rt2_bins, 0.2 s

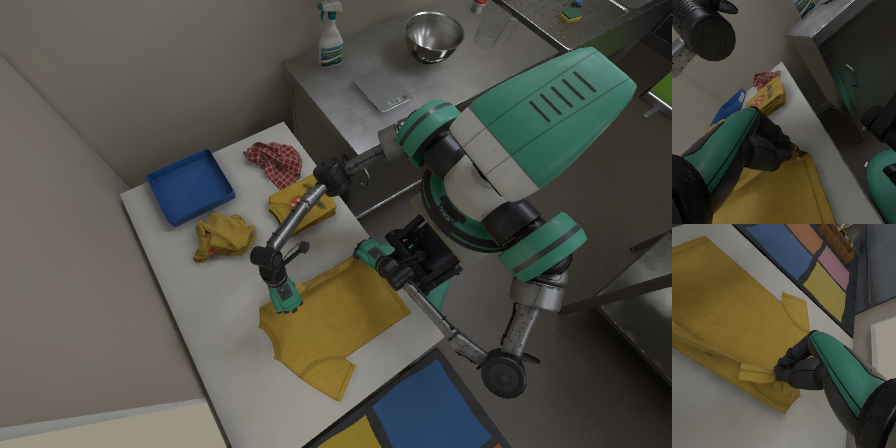R 567 -81 924, 1 -16 -99, 1 99 -16, 0, tips 13 43 125, 22 50 125, 4 53 126, -12 47 122, -27 49 109. L 270 -92 869, -1 -25 -97, -1 97 -25, 0, tips 11 -40 124, 21 -48 125, 3 -51 126, -12 -47 122, -27 -49 109. Base. Camera 619 155 1916, -28 -34 -90, -83 55 5

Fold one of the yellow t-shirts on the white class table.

0 128 143 123 124 129 128 255 128 128 128 128 128 128 128 128 128 128 128 128 128 128 128 128 133 127 123 128 128 255 128 128 128 128 128 128 128 128 128 128 128 128 128 128 128 128 128 128
